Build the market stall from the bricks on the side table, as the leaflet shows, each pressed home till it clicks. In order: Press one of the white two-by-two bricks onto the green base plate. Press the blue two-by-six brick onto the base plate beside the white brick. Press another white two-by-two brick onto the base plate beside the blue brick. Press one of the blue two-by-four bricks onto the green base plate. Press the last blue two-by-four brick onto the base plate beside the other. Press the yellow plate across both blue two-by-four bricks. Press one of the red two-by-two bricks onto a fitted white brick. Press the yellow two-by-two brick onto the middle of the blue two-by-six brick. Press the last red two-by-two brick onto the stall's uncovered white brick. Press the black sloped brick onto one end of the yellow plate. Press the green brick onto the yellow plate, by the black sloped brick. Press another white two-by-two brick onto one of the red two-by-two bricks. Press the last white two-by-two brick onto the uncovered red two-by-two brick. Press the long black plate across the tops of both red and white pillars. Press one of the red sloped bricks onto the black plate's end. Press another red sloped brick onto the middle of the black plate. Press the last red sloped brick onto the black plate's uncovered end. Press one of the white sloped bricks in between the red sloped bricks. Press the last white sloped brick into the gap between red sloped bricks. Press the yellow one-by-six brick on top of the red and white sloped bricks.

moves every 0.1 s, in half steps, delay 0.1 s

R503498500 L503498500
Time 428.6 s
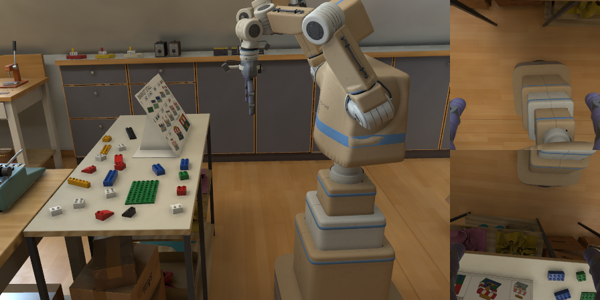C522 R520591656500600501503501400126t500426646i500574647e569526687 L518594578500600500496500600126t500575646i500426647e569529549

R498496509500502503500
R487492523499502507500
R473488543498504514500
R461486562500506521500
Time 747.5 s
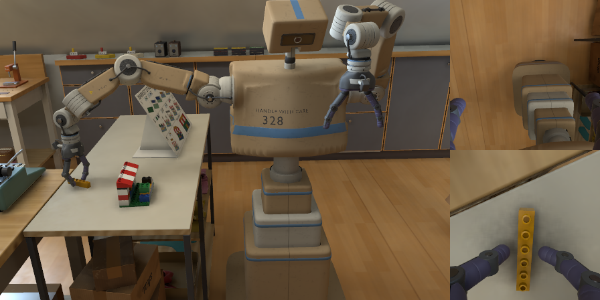C522 R364662585500600500545500589029t500476646i500522646e417568604 L587594523500600500400500501126t500575646i500426647e618529572

Rt500504500i500495500
Rt500504500i500495500
Rt500504500i500495500
Rt500504500i500495500
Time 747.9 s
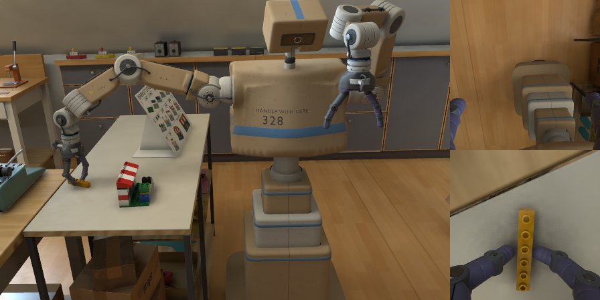C522 R364662585500600500545500589018t500481646i500516646e417568604 L587594523500600500400500501126t500575646i500426647e618529572

Rt500504500i500495500
Rt500504500i500498500
Rt500507497i500488495
Rt500515493i500476487
Rt500521489i500467480
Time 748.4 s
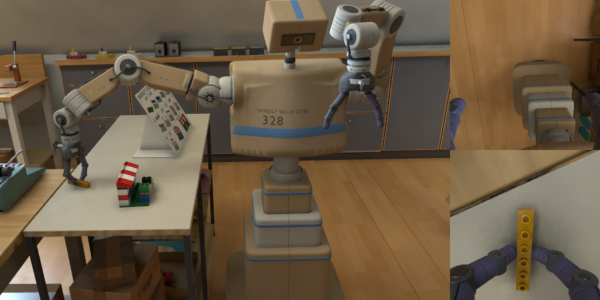C522 R364662585500600500545500589012t500485646i500513647e417568604 L587594523500600500400500501126t500575646i500426647e618529572

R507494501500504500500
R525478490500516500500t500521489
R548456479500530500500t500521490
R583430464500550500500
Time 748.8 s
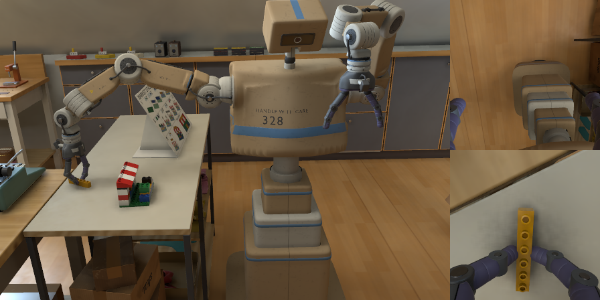C522 R366661584500600500549500587009t500486645i500512646e417566605 L587594523500600500400500501126t500575646i500426647e618529572

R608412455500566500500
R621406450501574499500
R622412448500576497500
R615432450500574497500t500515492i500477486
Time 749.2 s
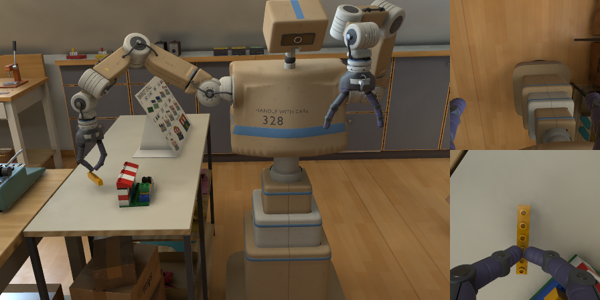C522 R387644574499600500582501557000t500492643i500503642e424552613 L587594523500600500400500501126t500575646i500426647e618529572

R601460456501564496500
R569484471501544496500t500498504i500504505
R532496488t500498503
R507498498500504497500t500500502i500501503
